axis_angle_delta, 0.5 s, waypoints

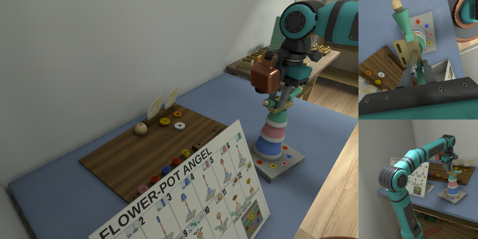R 536 -1 237, 1 5 -100, -98 20 0, 24. Base. Camera 309 607 586, 59 -56 -58, -68 -73 1

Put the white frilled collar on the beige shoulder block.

position: 0.1 0.0 3.5; rotation: -0.96 -0.28 0.01 0.1; gripper: 2.3
base: 0.0 0.0 0.0
